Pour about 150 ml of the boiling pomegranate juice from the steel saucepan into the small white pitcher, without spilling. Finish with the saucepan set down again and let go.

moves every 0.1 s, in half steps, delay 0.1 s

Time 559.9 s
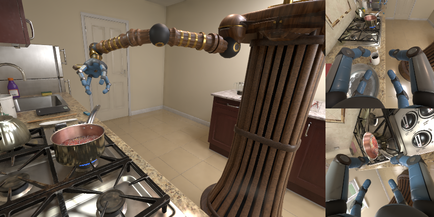C518 R416538455519568429564546562090t500445679i554500679m500555679r445500679e500470472 L587525263441550564528438574079t500550679i549500679m500451679r450500679e631456318

hold
hold
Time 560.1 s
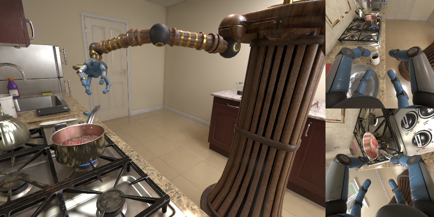C518 R416538455519568429564546562090t500445679i554500679m500555679r445500679e500470472 L587525263441550564528438574079t500550679i549500679m500451679r450500679e631456318

hold
hold
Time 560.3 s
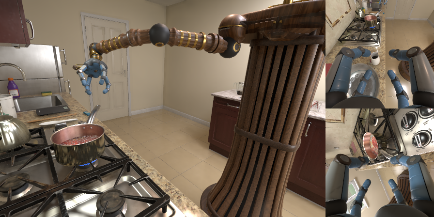C518 R416538455519568429564546562090t500445679i554500679m500555679r445500679e500470472 L587525263441550564528438574079t500550679i549500679m500451679r450500679e631456318

hold
hold
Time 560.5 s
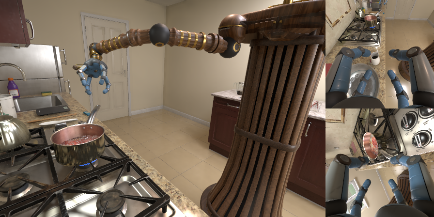C518 R416538455519568429564546562090t500445679i554500679m500555679r445500679e500470472 L587525263441550564528438574079t500550679i549500679m500451679r450500679e631456318

hold
hold
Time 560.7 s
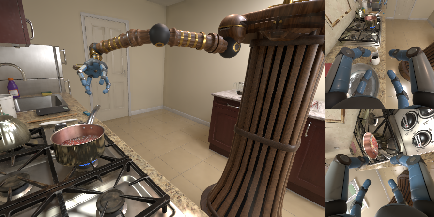C518 R416538455519568429564546562090t500445679i554500679m500555679r445500679e500470472 L587525263441550564528438574079t500550679i549500679m500451679r450500679e631456318

hold
hold
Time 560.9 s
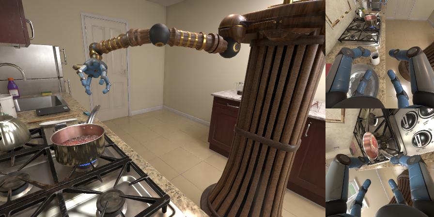C518 R416538455519568429564546562090t500445679i554500679m500555679r445500679e500470472 L587525263441550564528438574079t500550679i549500679m500451679r450500679e631456318

hold
hold
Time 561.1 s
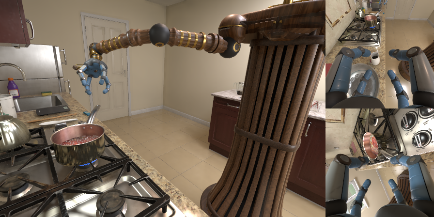C518 R416538455519568429564546562090t500445679i554500679m500555679r445500679e500470472 L587525263441550564528438574079t500550679i549500679m500451679r450500679e631456318

done
